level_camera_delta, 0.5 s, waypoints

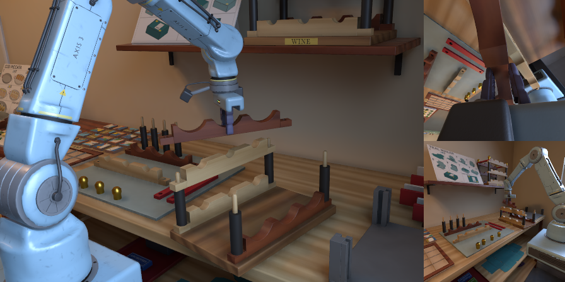R 18 276 983, 0 100 0, 30 0 -95, 21. Camera 492, -2 30 95, 100 6 0

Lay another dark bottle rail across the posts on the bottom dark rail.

R597519347499453500479
